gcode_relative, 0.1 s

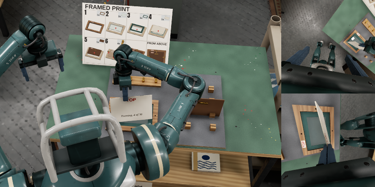R 411 -264 151, -33 9 -94, -91 25 34, 1. L 415 28 441, 0 0 -100, 0 -100 0, 110. Base. Camera -490 67 1484, 54 -24 -80, -38 -93 2

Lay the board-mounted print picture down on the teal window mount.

T1 G91 G1 X0.0 Y0.1 Z-3.7 A0.0 B0.0 C0.0 S0.0
